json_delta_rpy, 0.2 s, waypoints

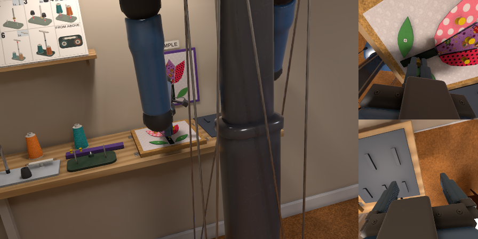R 567 -380 141, 0 0 -100, 0 -100 0, 94. L 434 114 55, 0 0 -100, 83 -56 0, 10. Base. Camera -898 372 614, 91 -21 -35, -26 -96 -10

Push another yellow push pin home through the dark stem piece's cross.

{"right": {"position": {"x": 0.4, "y": 0.2, "z": 0.1}}, "left": {"position": {"x": 0.2, "y": -0.1, "z": -4.1}, "rotation": {"roll": 0.1, "pitch": -0.1, "yaw": 0.0}, "grip": 0.00}, "base": {"forward": -0.4, "left": 0.2, "turn_left": 0.0}}
